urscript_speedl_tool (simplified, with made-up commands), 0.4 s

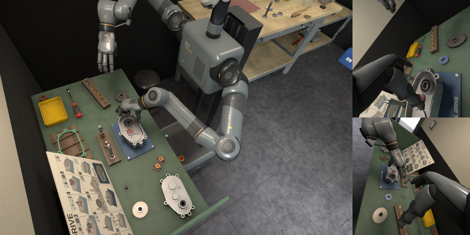R -233 700 783, -1 100 0, -6 0 -100, 96, tips 17 -13 122, 29 106 123, 6 107 125, -18 107 121. L -148 848 581, -23 96 -17, 95 18 -25, 70, tips 17 12 122, 29 -105 124, 6 -44 75, -13 -40 67. Base. Camera 1807, 8 82 57, 99 -10 0

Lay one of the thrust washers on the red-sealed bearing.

right: speedl(in_tool([0.000, 0.000, 0.000, 0.00, 0.00, 0.00]), a=5)
right: rq_move(0)
right: set_thumb([0.000, 0.000, 0.000])
right: set_index([0.000, 0.000, 0.000])
right: set_middle([0.000, 0.000, 0.000])
right: set_ring([0.000, 0.000, 0.000])
left: speedl(in_tool([-0.089, 0.052, -0.019, -0.07, 0.07, -0.04]), a=5)
left: rq_move(150)
left: set_thumb([0.000, -0.046, -0.021])
left: set_index([-0.005, 0.051, -0.020])
left: set_middle([0.000, 0.000, 0.000])
left: set_ring([0.000, 0.000, 0.000])
set_base([0.000, 0.000, 0.000])
